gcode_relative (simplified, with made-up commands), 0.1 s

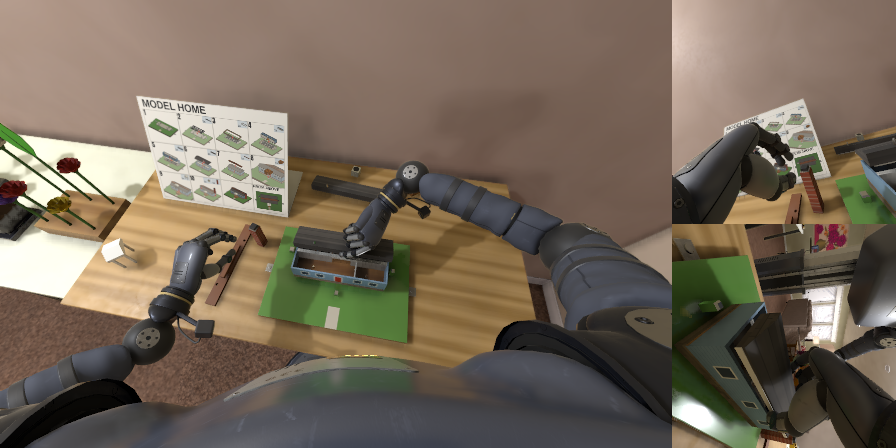R 399 -70 903, 14 70 -70, -95 30 11, 35, tips 15 13 124, 15 80 126, 6 45 62, -10 43 56, -22 42 51. L 398 202 952, 61 -42 -67, -74 0 -67, 15, tips 15 -32 125, 24 -62 126, 6 -62 126, -10 -40 66, -21 -39 59. Base. Camera 117 -8 1478, 51 -6 -86, -12 -99 0

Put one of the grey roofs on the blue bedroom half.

T1 G91 G1 X0.0 Y0.0 Z-4.0 A0.0 B0.0 C0.0 S19.9
T2 G91 G1 X0.0 Y0.0 Z0.0 A0.0 B0.0 C0.0 S15.4
